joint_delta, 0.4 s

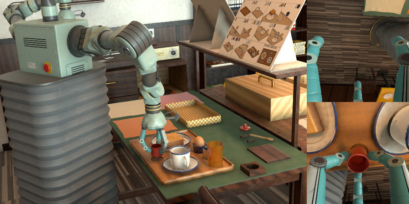R joints 64 118 -124 137 -145 52 -1, 67 -471 56, 0 0 -100, -94 -35 0, 39, tips 0 -29 146, 25 16 146, -20 12 146. L joints 113 64 -86 113 -124 139 -91, 393 343 389, 0 0 -100, 0 -100 0, 142, tips 0 82 147, 71 -41 147, -71 -41 147. Torso joints 409. Base. Camera -1070 -1406 702, 74 60 -30, 62 -78 -6

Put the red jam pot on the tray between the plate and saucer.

R508497489498493501504485t500509497i490493496m508496497 B500500500
